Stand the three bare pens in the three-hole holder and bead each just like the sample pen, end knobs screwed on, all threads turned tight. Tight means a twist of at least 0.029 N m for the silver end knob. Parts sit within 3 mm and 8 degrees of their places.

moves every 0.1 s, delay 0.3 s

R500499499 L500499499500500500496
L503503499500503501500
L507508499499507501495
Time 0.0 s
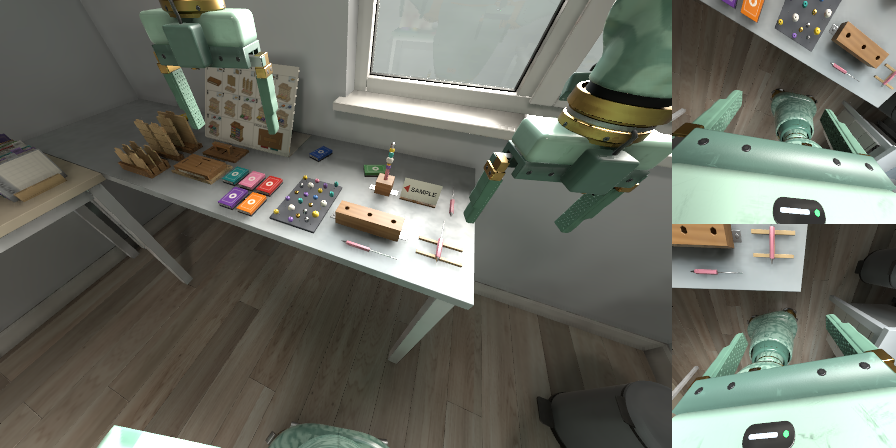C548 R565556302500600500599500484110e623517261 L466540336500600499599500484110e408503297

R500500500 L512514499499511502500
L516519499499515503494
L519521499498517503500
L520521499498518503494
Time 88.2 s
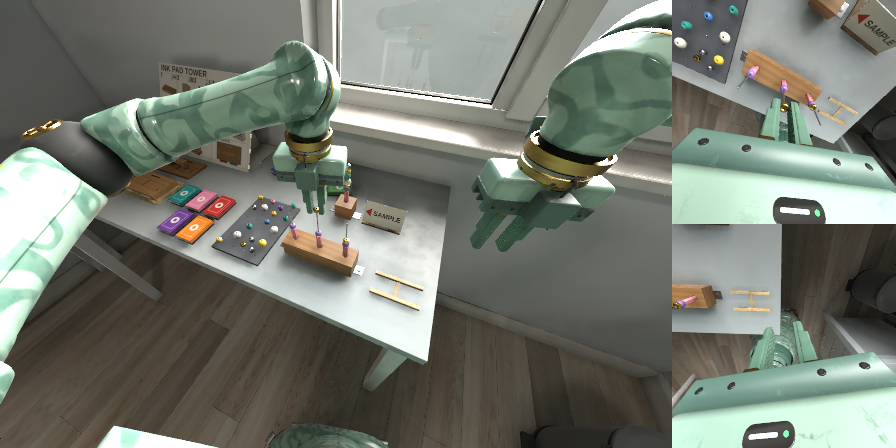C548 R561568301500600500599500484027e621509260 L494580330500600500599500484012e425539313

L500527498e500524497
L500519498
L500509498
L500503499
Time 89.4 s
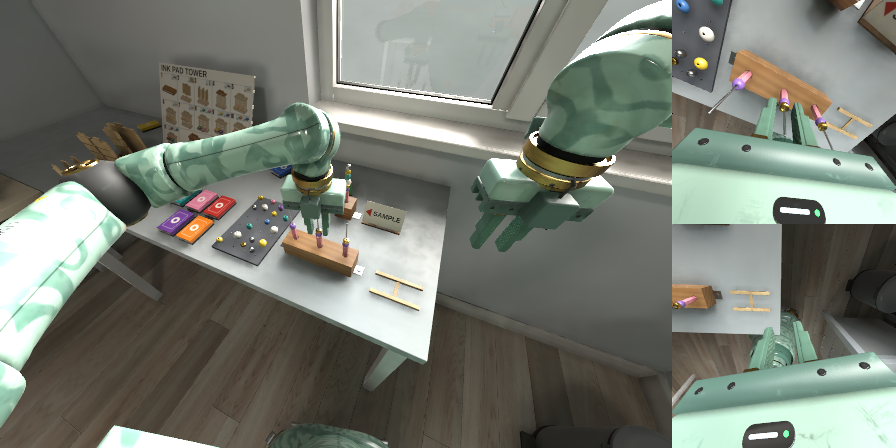C548 R561568301500600500599500484027e621509260 L494595330500600500599500484021e425551312

L499474499
L499462499
L497454499e500467502
L488454501500501501500e493468499
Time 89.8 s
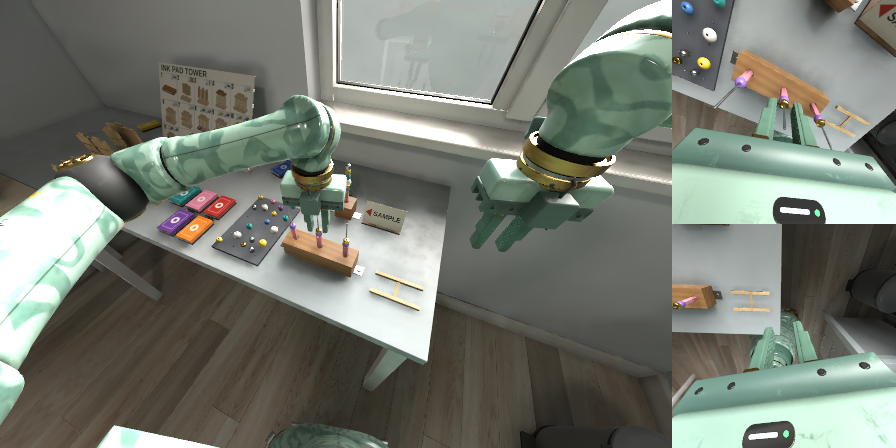C548 R561568301500600500599500484027e621509260 L494591330500600500599500484021e425549312

L477460503500502501500
L464474505500503500500
L456491505500504500500
L454510506499505500500e465515486
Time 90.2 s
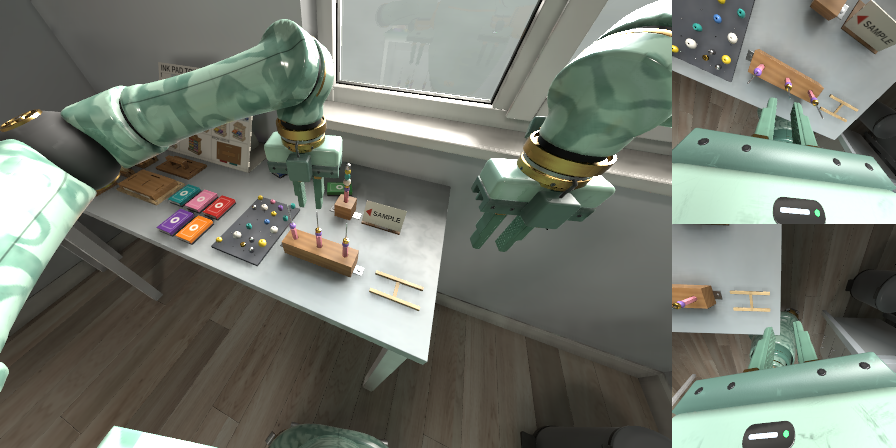C548 R561568301500600500599500484027e621509259 L489570330500600500598500482021e421532311

L457523506499504500500e467525485
L461532505500504501500e472529485
L465536504500504501500
L468539504500503501500
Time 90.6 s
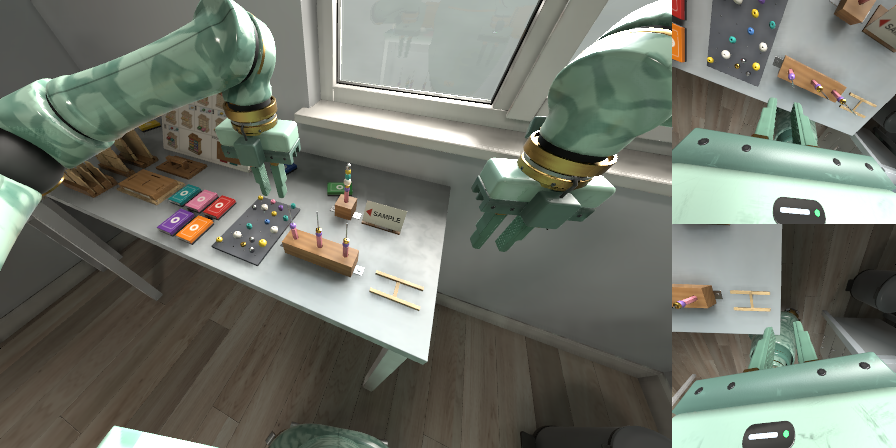C548 R561568301500600500599500484027e621509260 L471573333501600500597499476021e406537306

L469540504500503500497
L470540504500503500497
L471539504501503500500
L475538503
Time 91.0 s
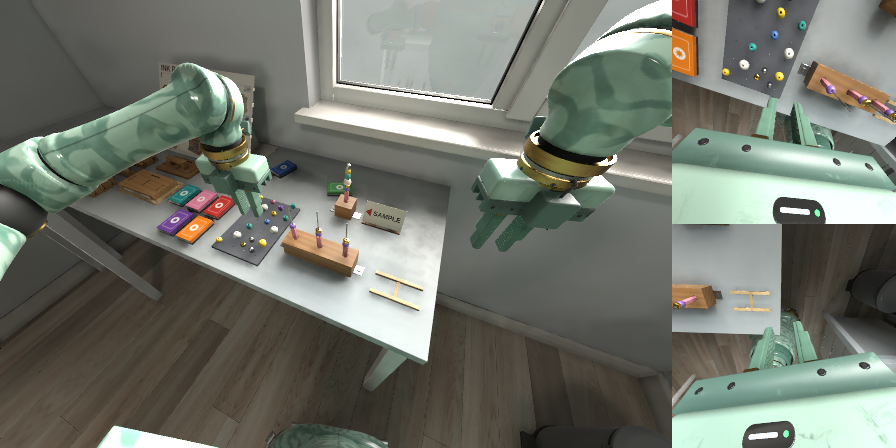C548 R561568301500600500599500484027e621509260 L456589335500600499596500471018e396550298

L480536502500502501500e493522485
L488528501
L496519500
L500509500
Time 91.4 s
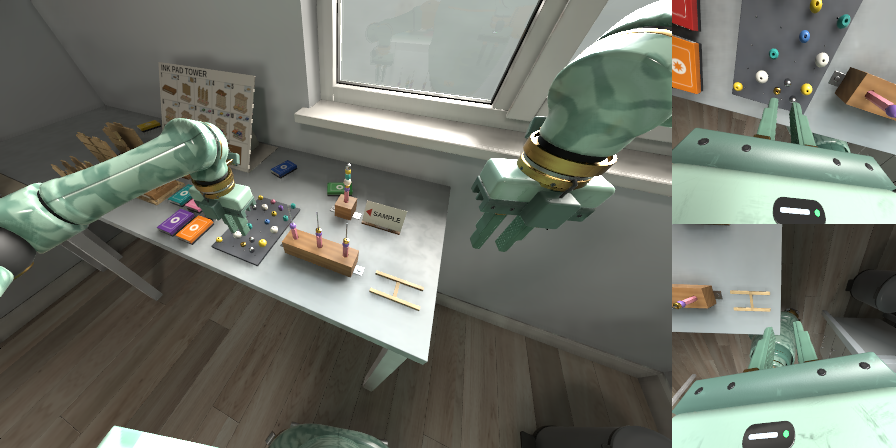C548 R561568301500600500599500484027e621509260 L446604337500600500595500468018e391557292

hold
L500499499
hold
L500500499
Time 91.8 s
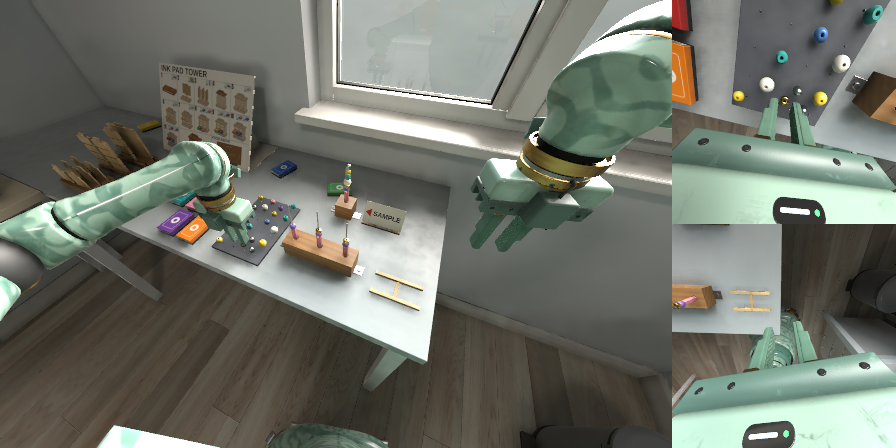C548 R561568301500600500599500484027e621509260 L444612337500600499594500467018e391563290

L500506500
L501511500
L501512500
L500509500
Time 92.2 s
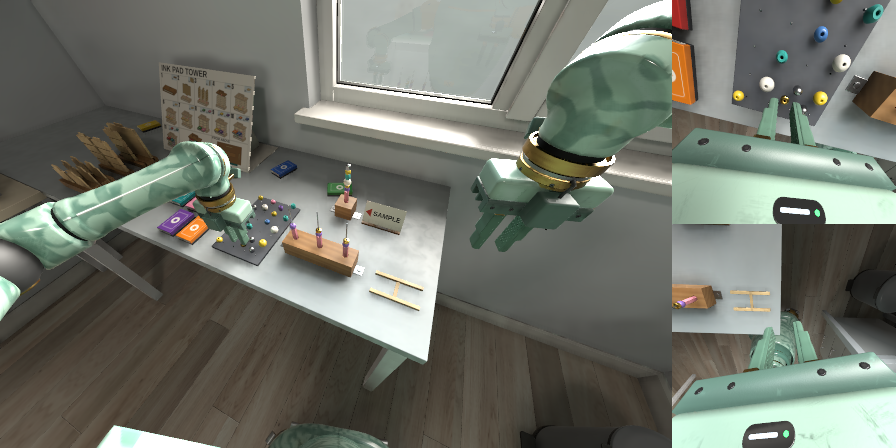C548 R561568301500600500599500484027e621509260 L444613337499600499594500467018e391563289

hold
L500501499
hold
L500499500501500499491
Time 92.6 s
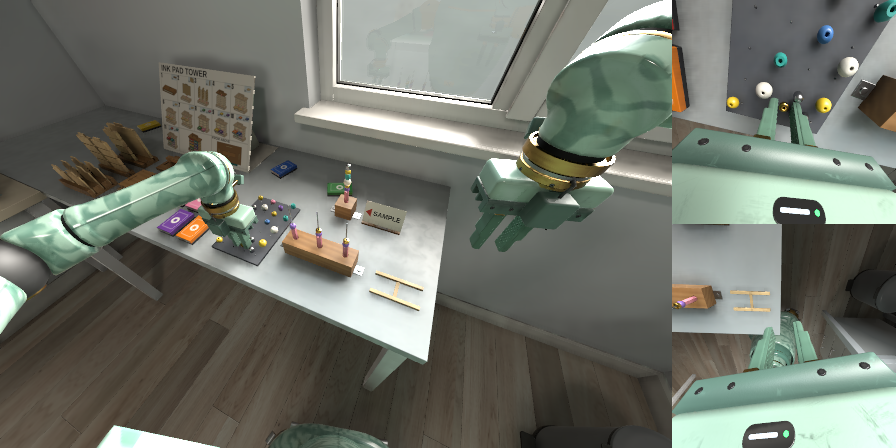C548 R561568301500600500599500484027e621509260 L444617337499600499594500467018e391565289

L500499500
L500499499500500500500
hold
L500494500500500500497
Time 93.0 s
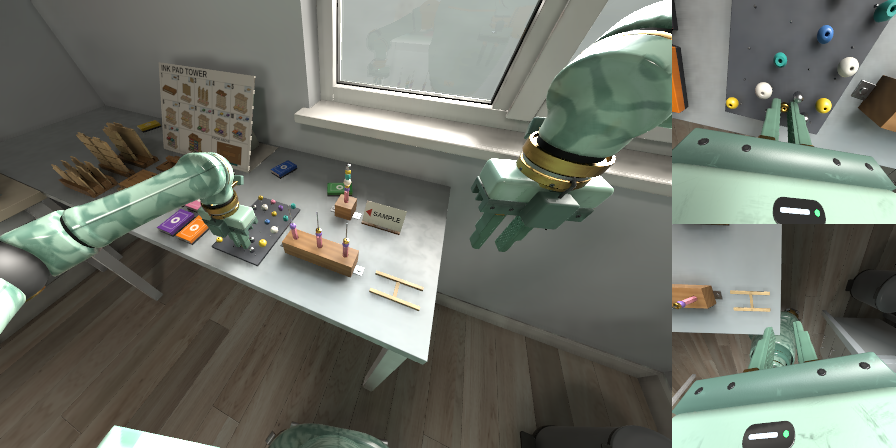C548 R561568301500600500599500484027e621509260 L444617337500600500594500467012e391565289

L500483500500500500505
L506472499
L515464499
L522460499
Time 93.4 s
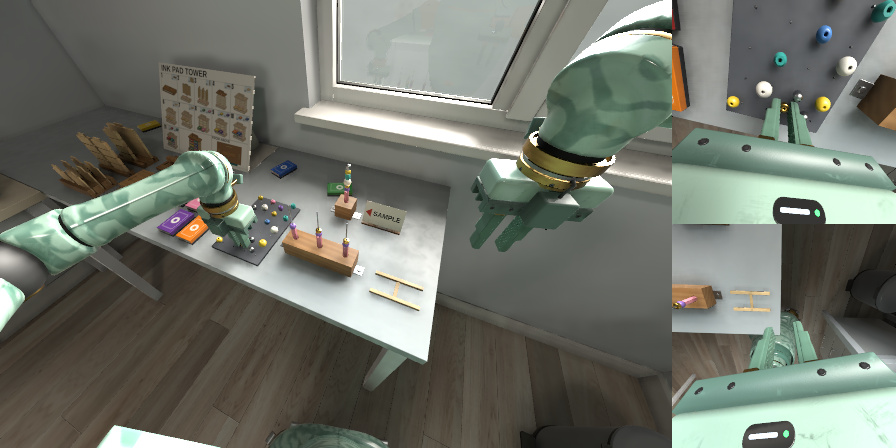C548 R561568301500600500599500484027e621509260 L444615337500600500594500467012e391565289

L525460499
L528461499
L529462500
L531464500
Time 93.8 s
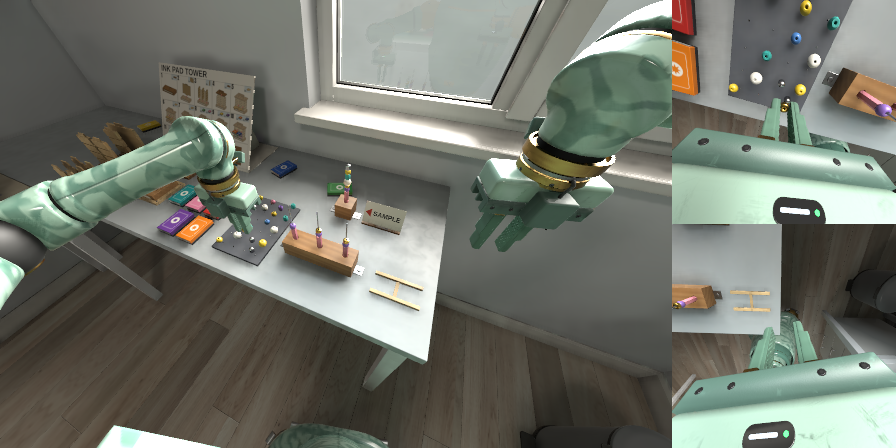C548 R561568301500600500599500484027e621509260 L451599337500600500594500467012e393557294

L533466499e525478519
L535471499e528481518
L535480499e527485515
L530489499e523491511
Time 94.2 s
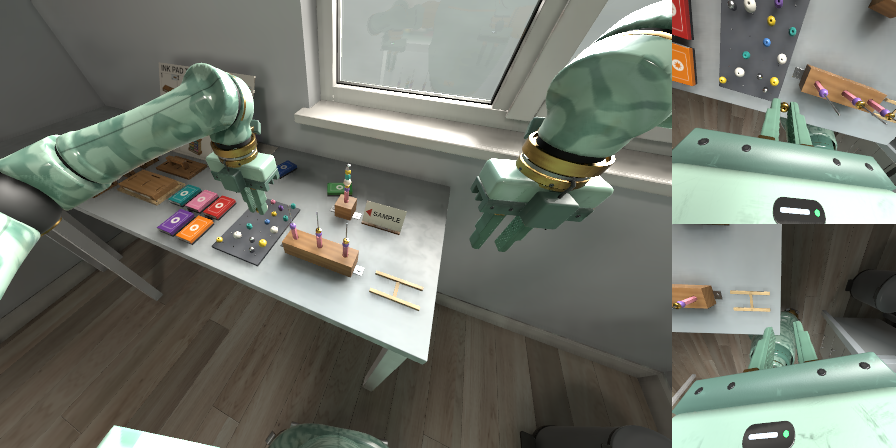C548 R561568301500600500599500484027e621509260 L466582337500600500594500467012e405544304

L520498499
L510503500
hold
hold
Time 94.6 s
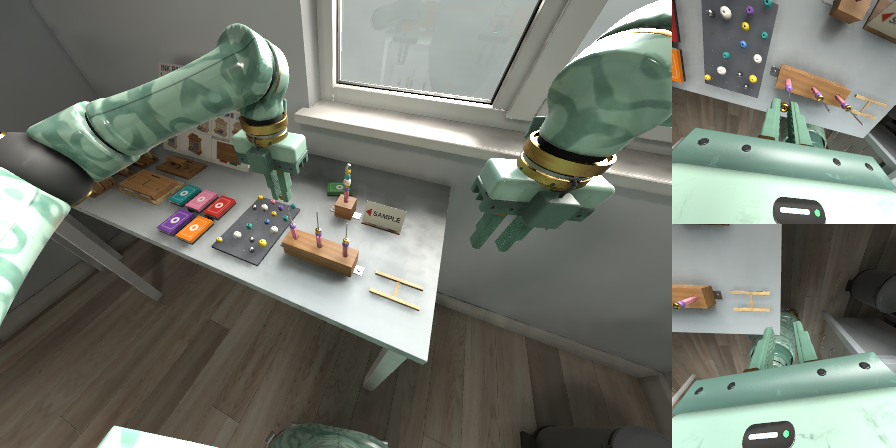C548 R561568301500600500599500484027e621509260 L479576337500600500594500467012e415540309

L500500499
hold
L499501497
L498502493
L498504493
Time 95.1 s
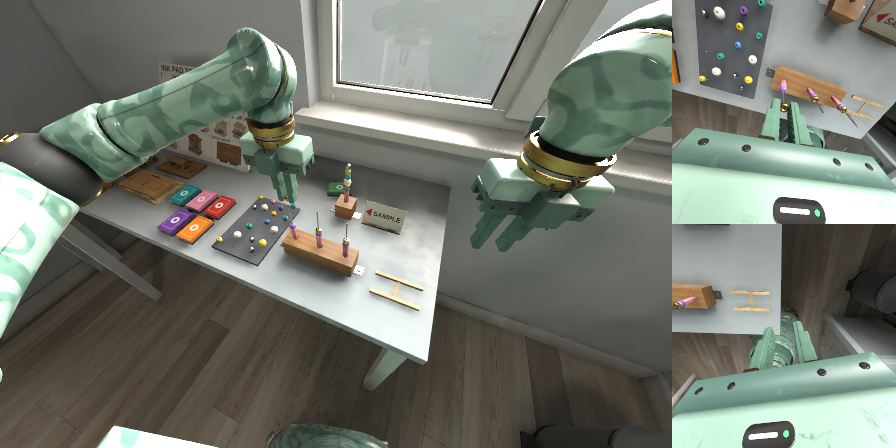C548 R561568301500600500599500484027e621509260 L480577337500600500594500467012e415540310

L499505498
L500508501
L500512501
L500519501
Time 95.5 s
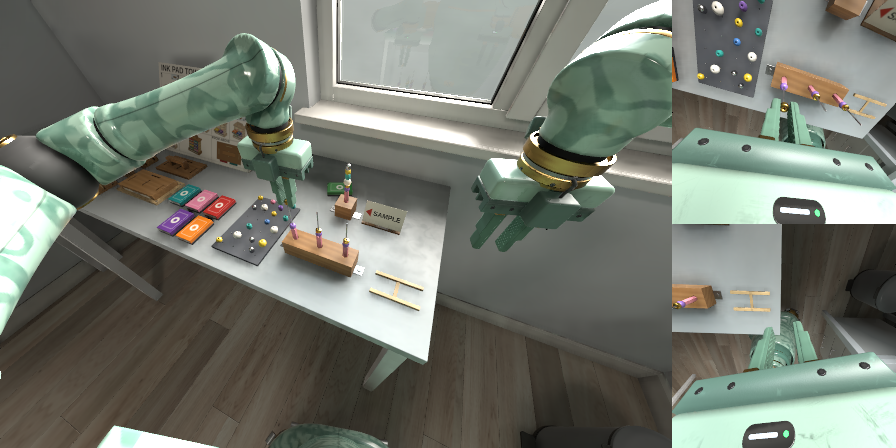C548 R561568301500600500599500484027e621509260 L479578335500600500594500467012e414541309

L500527501
L500529500e501525497
L500524500
L500514500
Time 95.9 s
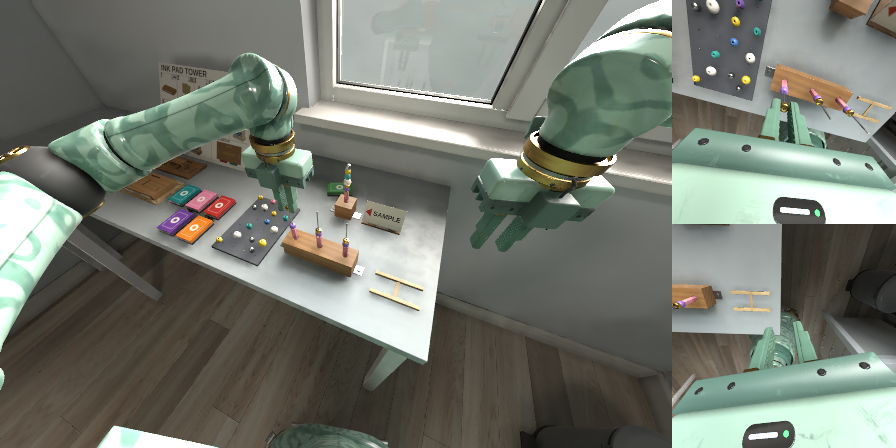C548 R561568301500600500599500484027e621509260 L479586336500600500594500467012e414547309

L500505499
hold
hold
L500500500
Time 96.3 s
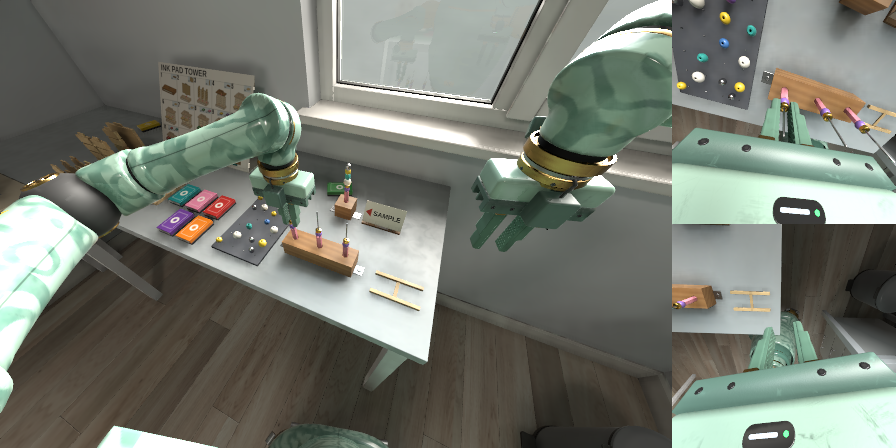C548 R561568301500600500599500484027e621509260 L479594336500600500594500467012e414553308

L500500500500500500510
L500500499500500500509
hold
hold
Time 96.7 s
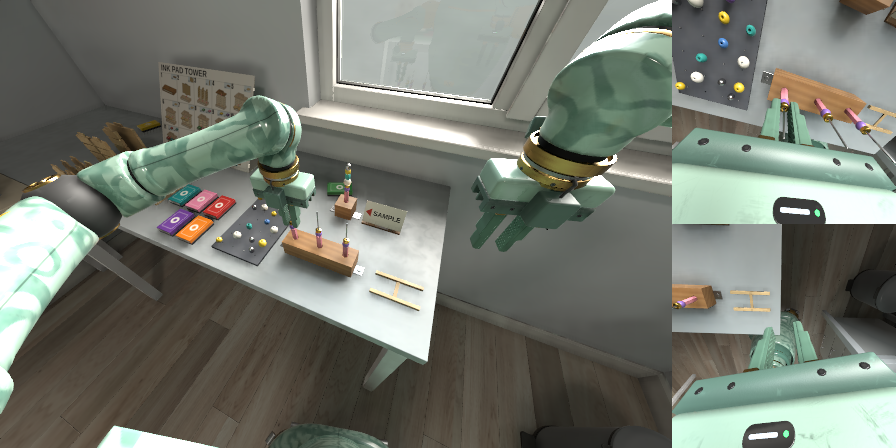C548 R561568301500600500599500484027e621509260 L479594336500600500594500467012e414553308

L500492500
L500480500
L499467499
L498456498
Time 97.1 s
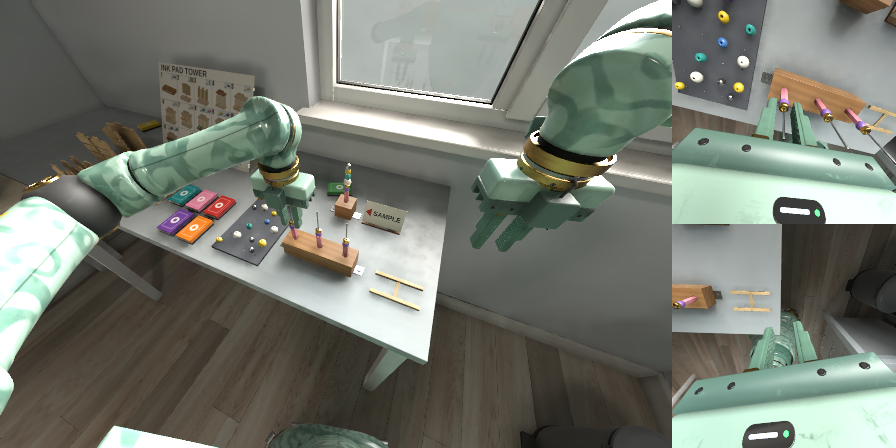C548 R561568301500600500599500484027e621509260 L479594335500600500594500467021e414554308

L490456493500498500500e492468499
L477466484500495500500e478475491
L465482481499493500503e466486483
L457499484499492500500e460498477
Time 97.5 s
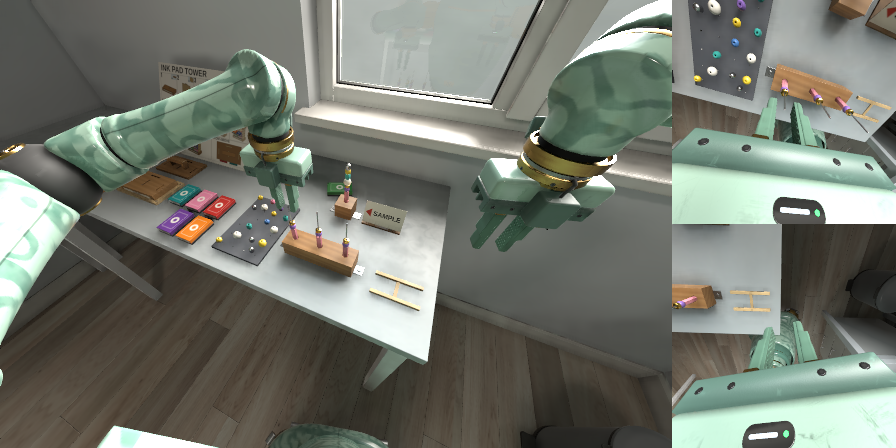C548 R561568301500600500599500484027e621509260 L478579335500600500594500467021e414543309

L456514493499491500500e463510476
L459526503499490500500e471519478
L465534512500490501500
L469538517500491501500
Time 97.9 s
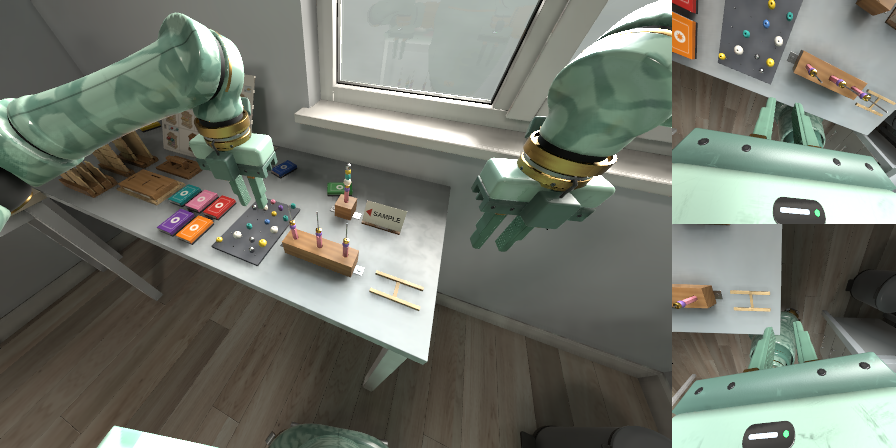C548 R561568301500600500599500484027e621509260 L463574329500600500597500477024e401537303

L473539520500492500500
L476539522500493500500
L479539521501494500500
L483539518501495500500
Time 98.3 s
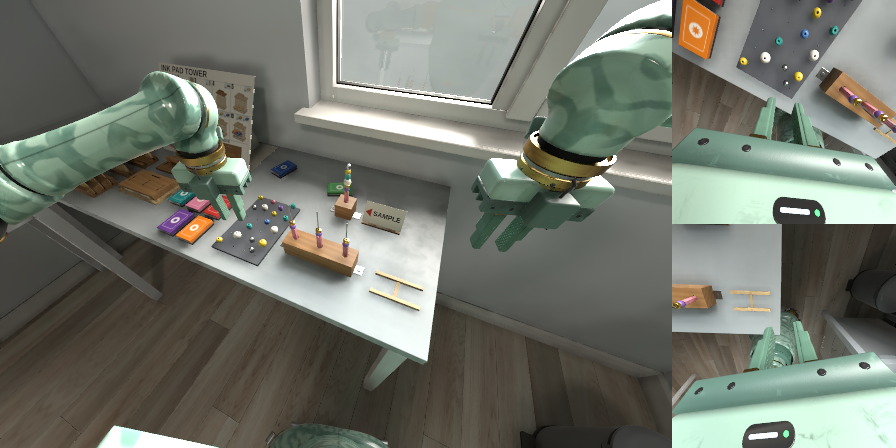C548 R561568301500600500599500484027e621509260 L447591336500600499600500493024e390548294

L488533512501496500500
L495525506
L499515501
hold
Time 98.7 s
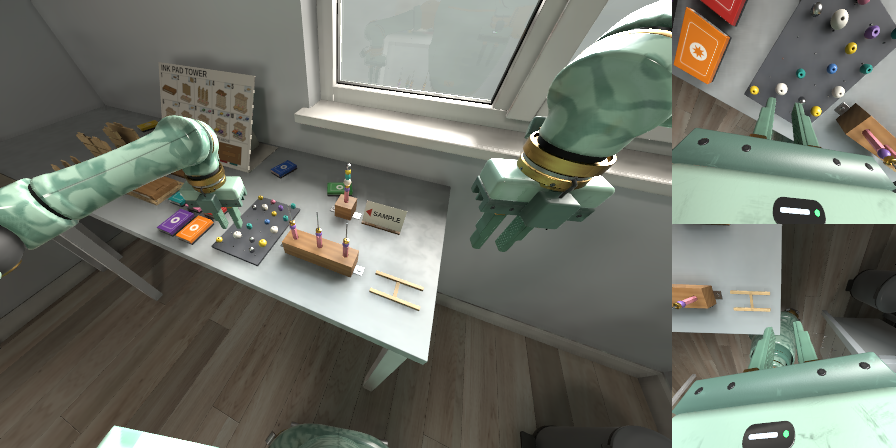C548 R561568301500600500599500484027e621509260 L440606343500600499600500500024e390555292

L500500500
hold
hold
L500506500
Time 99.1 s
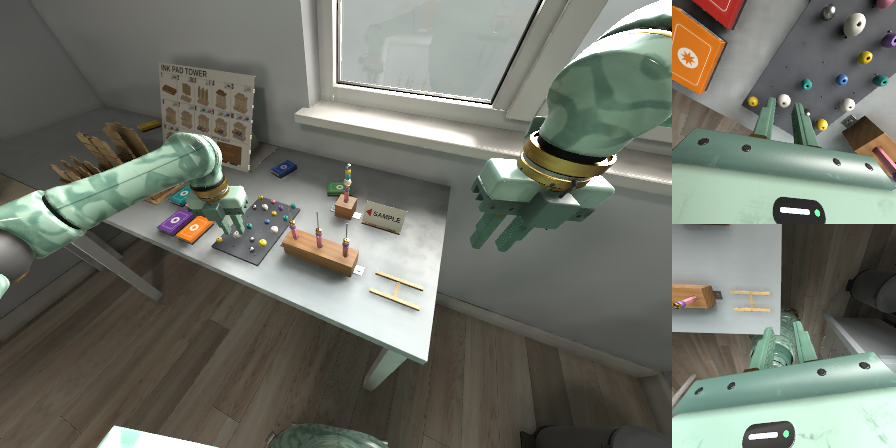C548 R561568301500600500599500484027e621509260 L439611344500600500600500501024e390558291

L499511500
L500511499
L500508499
L500504500
hold
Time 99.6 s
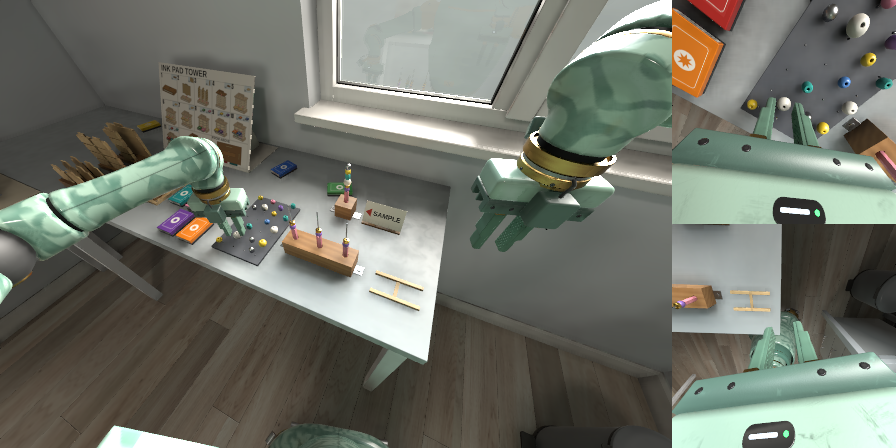C548 R561568301500600500599500484027e621509260 L439614344500600500600500501024e390560291

hold
L500499499500500500491
hold
hold
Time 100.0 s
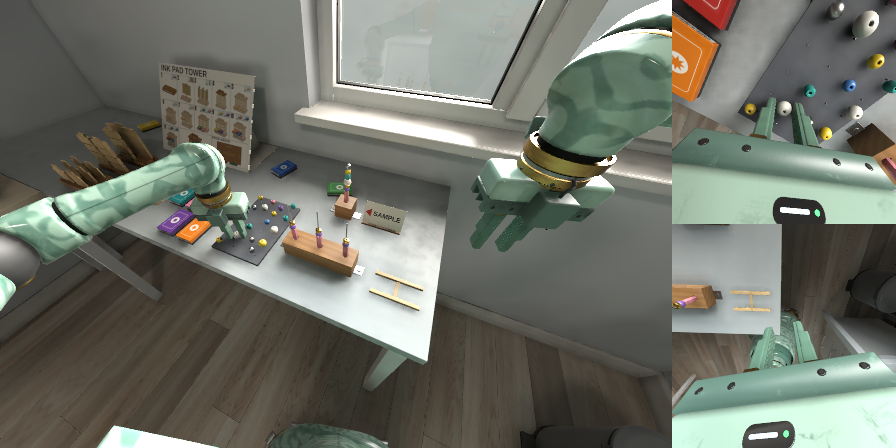C548 R561568301500600500599500484027e621509260 L439616344500600500600500501024e391561290

hold
L500497500500500500496
L501486499
L505472498
L514461495
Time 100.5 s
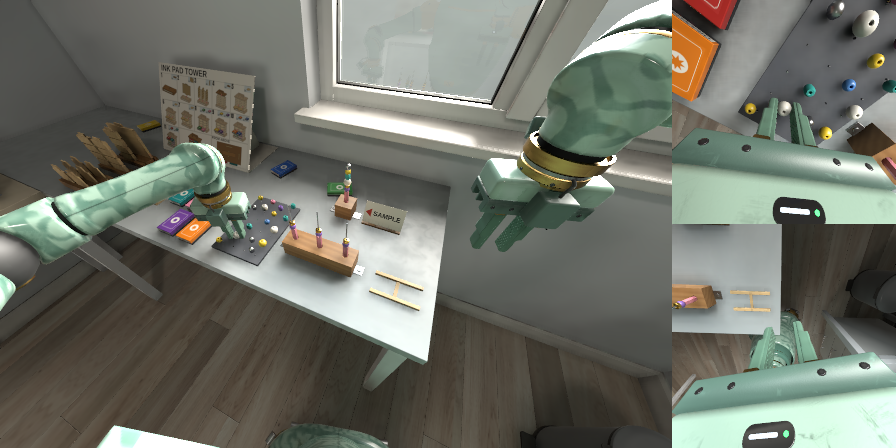C548 R561568301500600500599500484027e621509260 L439616344500600500600500501019e391560290

L523456492
L530454491
L533456490
L537459489
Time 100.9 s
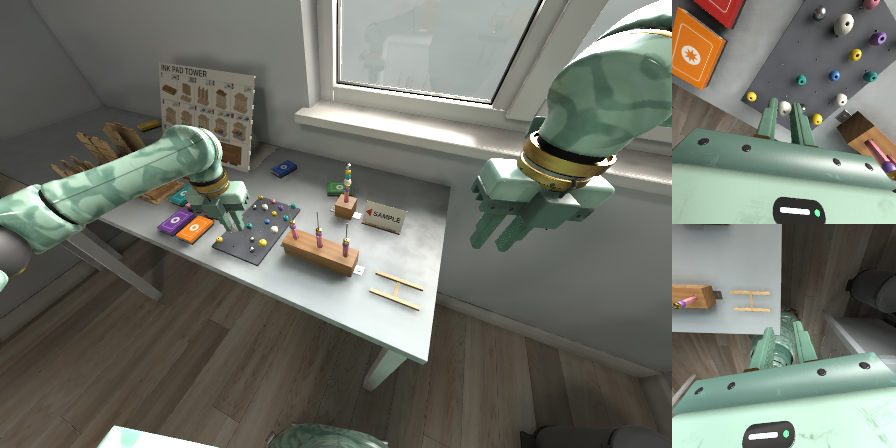C548 R561568301500600500599500484027e621509260 L442606343500600500600500501019e391556292

L541463488e524478520
L545469487e528480520
L547476486e532480520
L550482485e536483519
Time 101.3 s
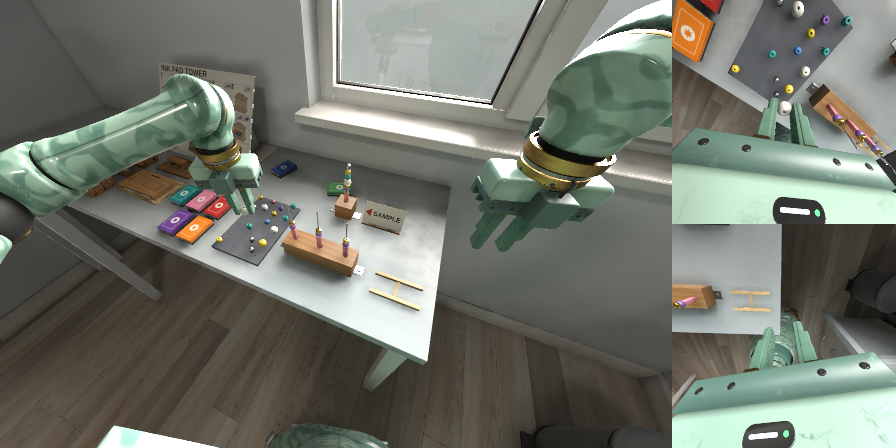C548 R561568301500600500599500484027e621509260 L458585339500600500600500501019e400543302

L551488485e538487517
L552494485e541491515
L552499485e543495513
L551501485e544497511
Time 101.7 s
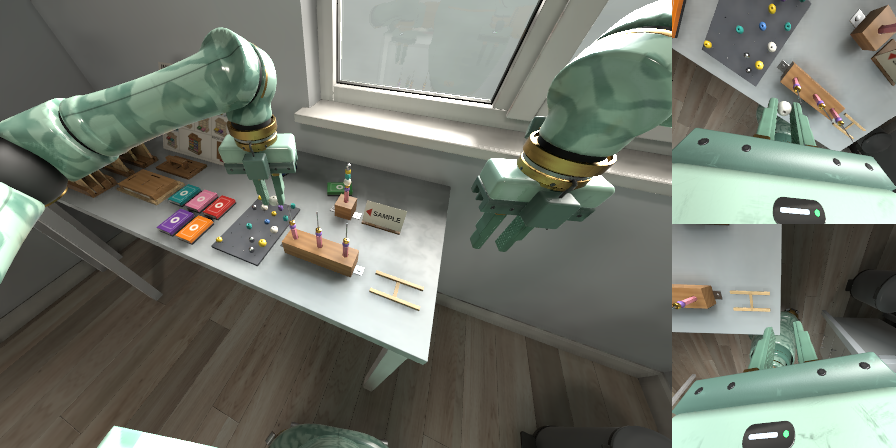C548 R561568301500600500599500484027e621509260 L476576333500600500600500501019e410537308

L547502486e541498508
L534503490e530501504
L520504494500500499500
L509503497
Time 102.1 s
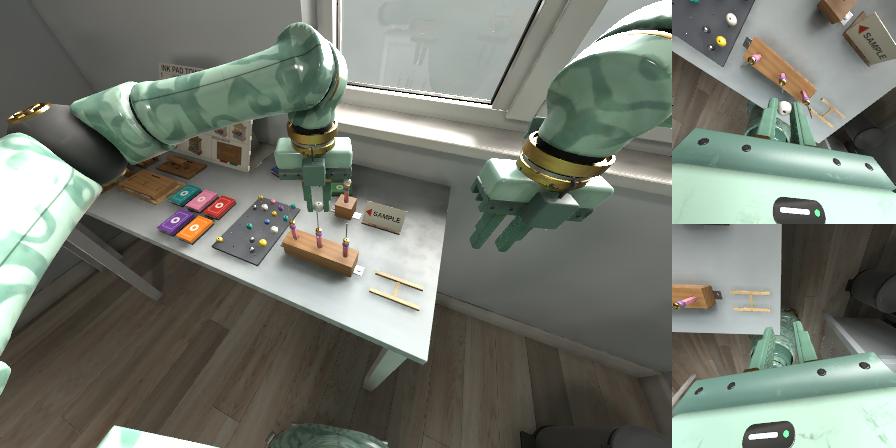C548 R561568301500600500599500484027e621509260 L498575327499600500600501501019e429533313

hold
hold
hold
hold
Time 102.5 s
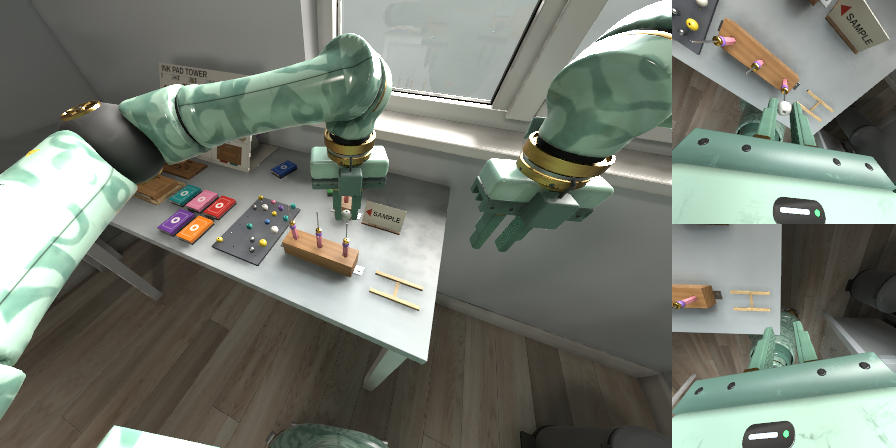C548 R561568301500600500599500484027e621509260 L509577324500600500600500501019e438534314

hold
L501502496
L501504493
L501504495
L500505499
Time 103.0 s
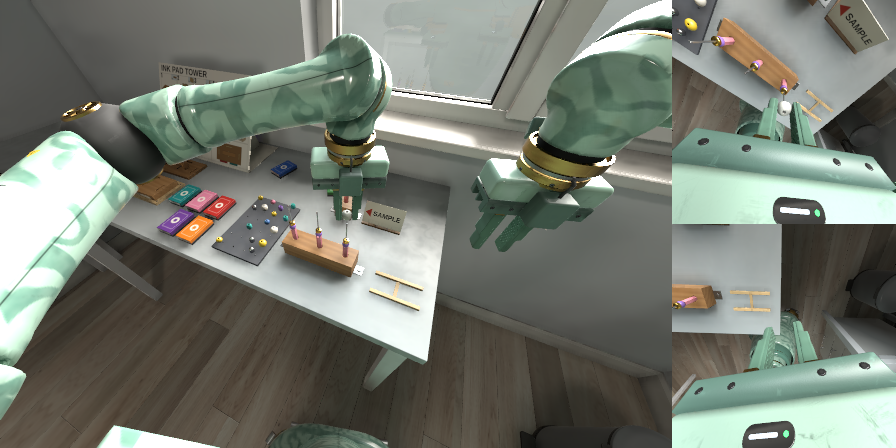C548 R561568301500600500599500484027e621509260 L509577324500600500600500501019e438534314

L499508501
L499511501
L500519501
L500527500
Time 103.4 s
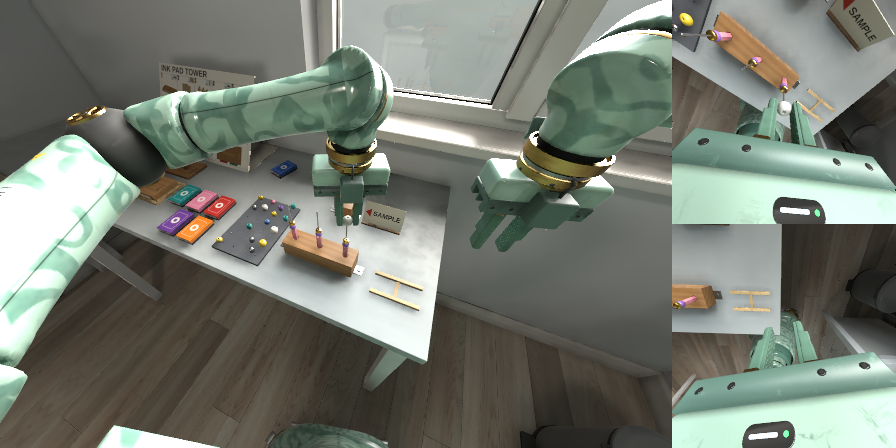C548 R561568301500600500599500484027e621509260 L509580322500600500600500501019e438536314

L500525500e500522499
L499518500e500517499
L500509499e500509500
hold
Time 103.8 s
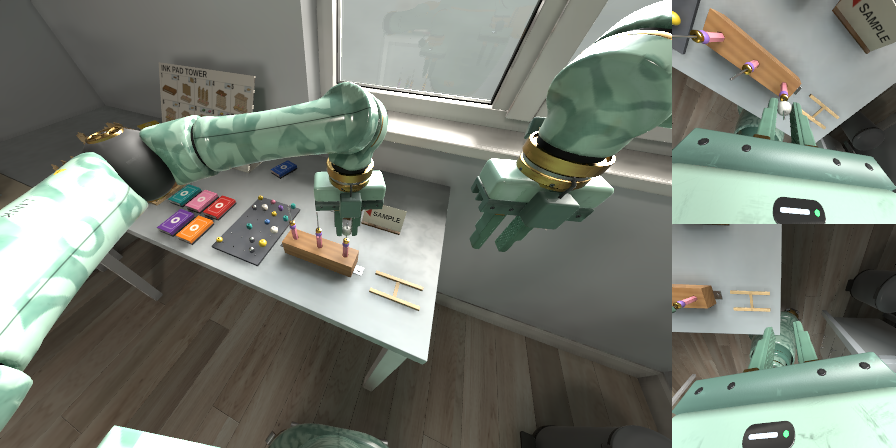C548 R561568301500600500599500484027e621509260 L509589323500600499600500501019e438541314

hold
hold
hold
hold
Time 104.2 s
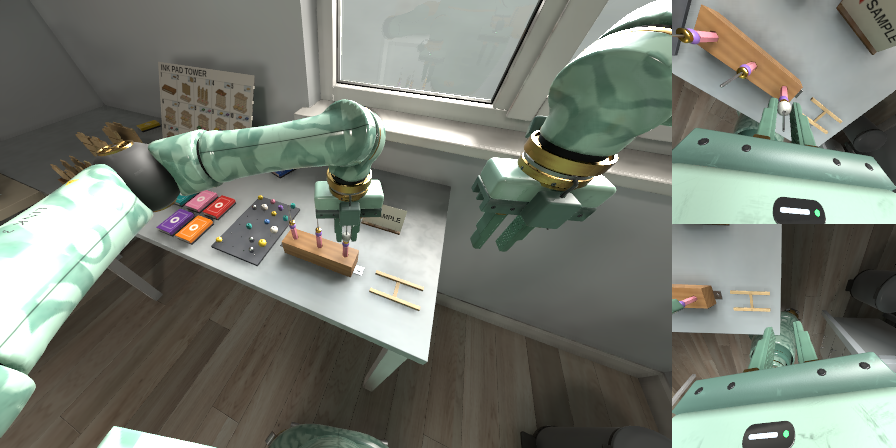C548 R561568301500600500599500484027e621509259 L509591323500600500600500501019e438545314

L499500500
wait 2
L500500499
hold
L500500499500500500510
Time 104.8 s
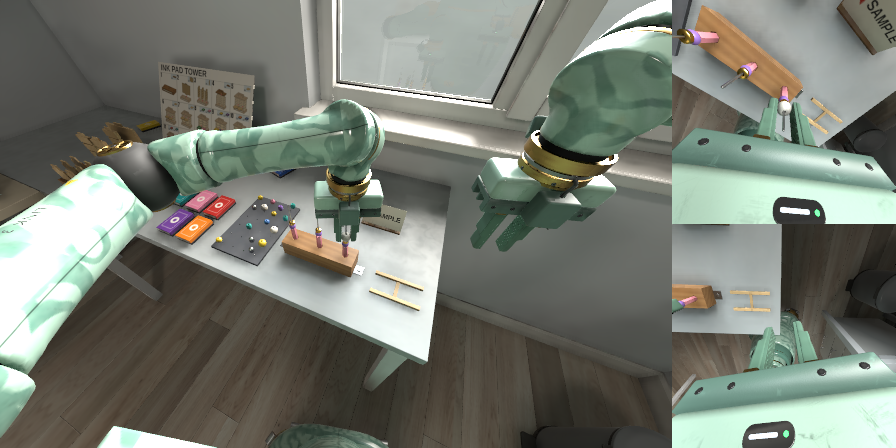C548 R561568301500600500599500484027e621509260 L509592323500600500600500501019e438546314

L500500499500500500507
hold
hold
L500497500
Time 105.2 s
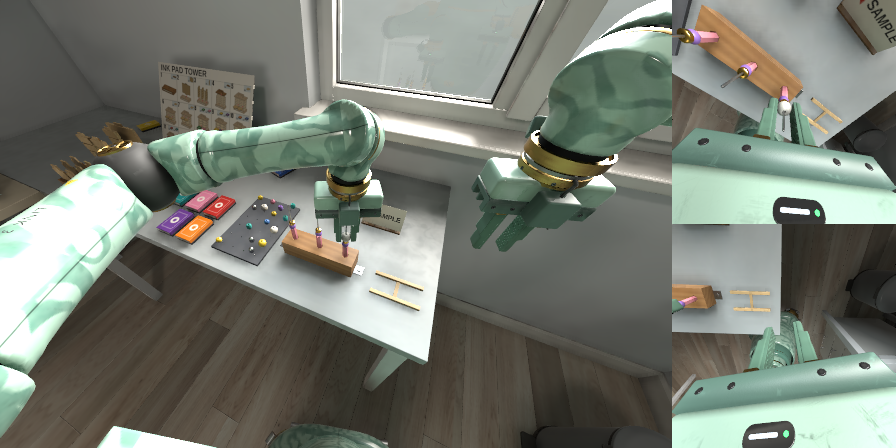C548 R561568301500600500599500484027e621509260 L509592323500600500600500501023e438546314

L500487500
L499474500
L497462501
L492456503e496468499
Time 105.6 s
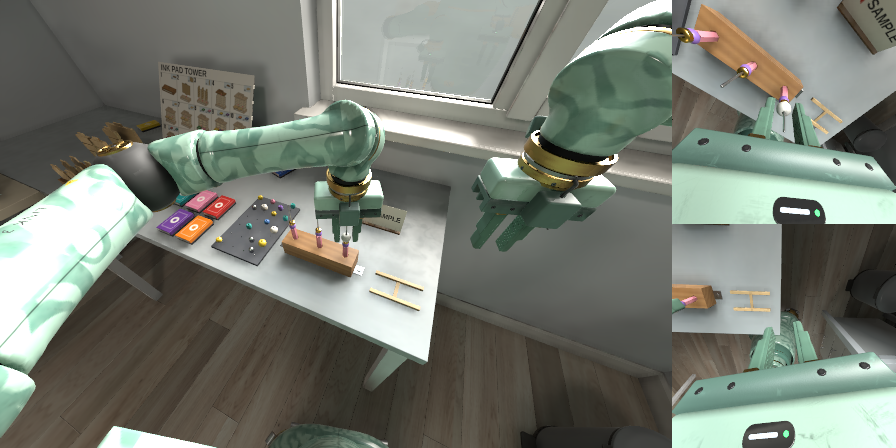C548 R561568301500600500599500484027e621509260 L509591323500600500600500501026e438545314

L480460509e486474497
L468469516e477482496
L460481521e469491494
L457491522e468499493
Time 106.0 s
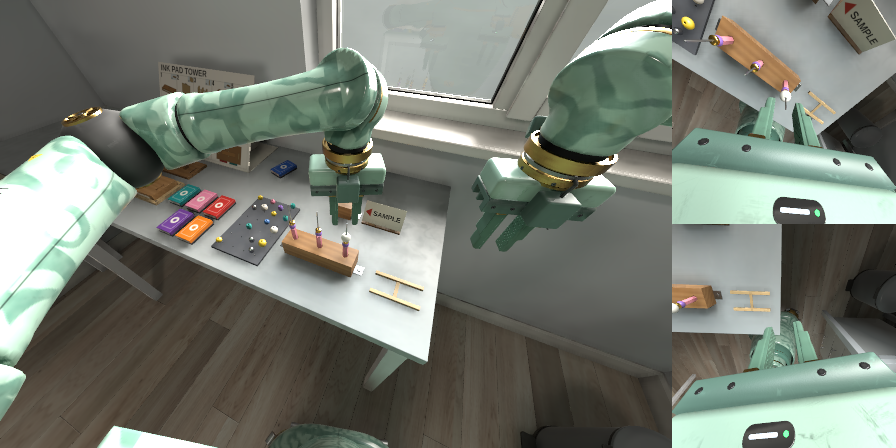C548 R561568301500600500599500484027e621509260 L507577324500600500600500501026e437534314

L457503522e470508493
L459515521e472517493
L463526520
L468534517
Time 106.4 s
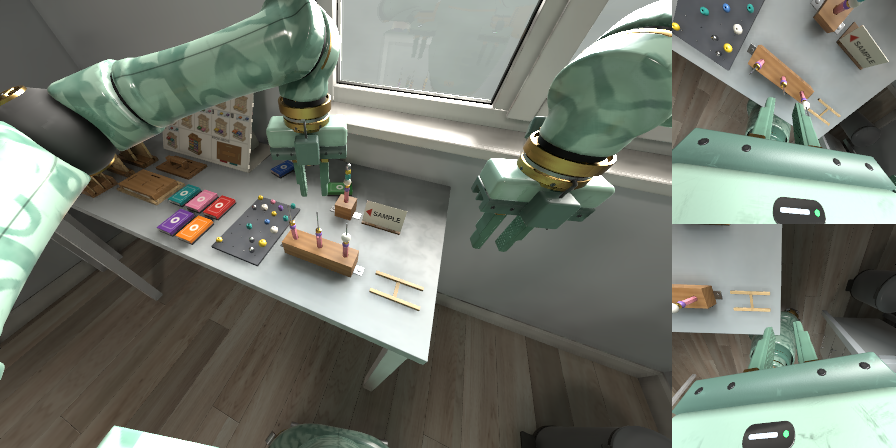C548 R561568301500600500599500484027e621509260 L492568332501600500600499501026e424530312

L473539514
L477542512
L478544511e489534490
L480544510e492534490
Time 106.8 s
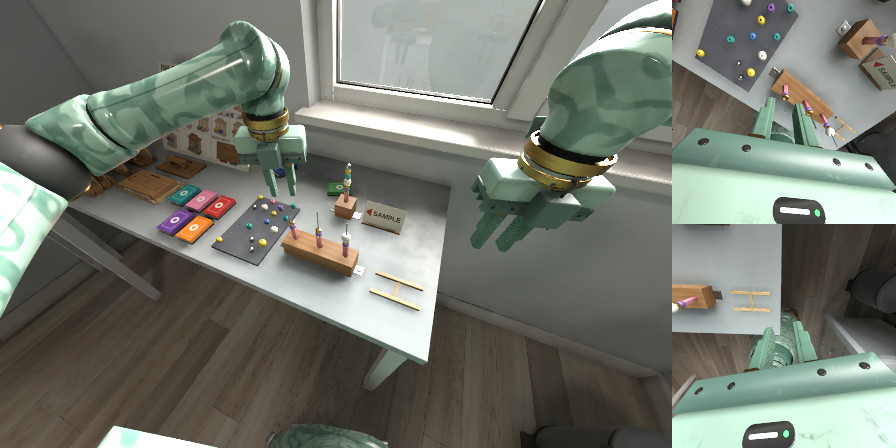C548 R561568301500600500599500484027e621509259 L476578341500600499600500501026e413539309

L483543509
L488539507
L493529503
L497519501
